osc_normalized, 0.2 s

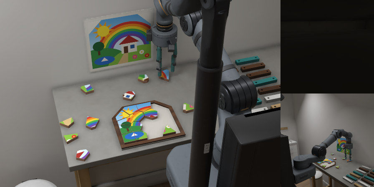R 693 16 822, 0 0 -100, 67 -75 0, 55. Base. Camera -728 488 1947, 74 -19 -64, -27 -96 -2

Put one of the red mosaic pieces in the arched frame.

[0.001, 0.005, -0.052, 0.000, 0.000, 0.000, 0.14, 0.000, 0.000, 0.000]
